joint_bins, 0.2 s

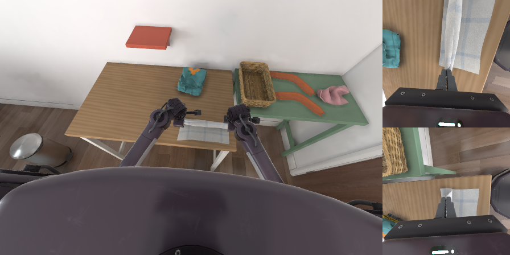R joints 2 15 -25 105 7 -86 -69, 495 -170 98, 33 -13 -93, -94 0 -33, 2. L joints 5 9 -23 102 -21 -84 136, 495 97 97, 34 0 -94, -94 0 -34, 2. Torso joints 816. Base. Camera 119 6 728, 46 5 -88, 10 -99 0

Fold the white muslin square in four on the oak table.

118 140 120 135 134 146 136 0 125 150 108 135 141 145 141 12 128 128 128 128
